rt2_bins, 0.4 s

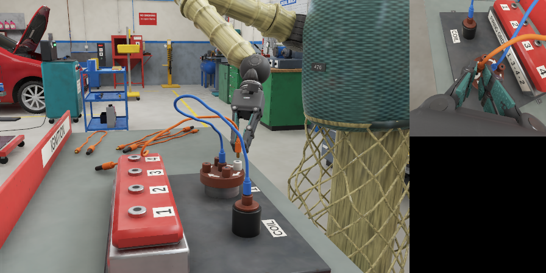R 635 152 136, 51 43 -75, 64 -76 0, 14. Base. Camera 1171 863 384, -50 -83 -25, -86 52 0

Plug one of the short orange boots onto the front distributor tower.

0 128 128 117 128 127 128 255 128 128 128
